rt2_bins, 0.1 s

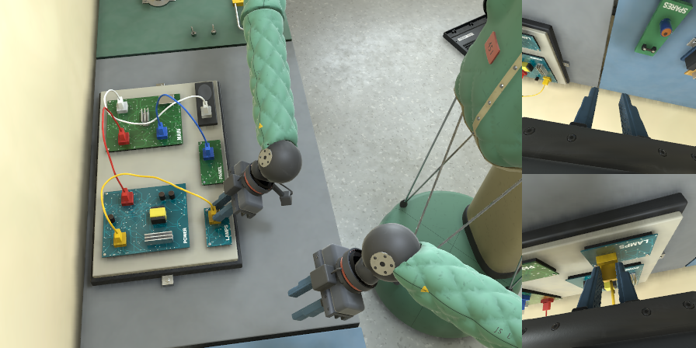R 801 180 75, 64 0 -76, 0 100 0, 21. L 678 469 213, 65 0 -76, 0 100 0, 32. Base. Camera 786 827 1131, -7 -57 -82, -99 13 -1

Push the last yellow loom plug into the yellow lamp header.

0 128 128 128 128 128 128 114 128 128 128 130 128 128 89 128 128 128
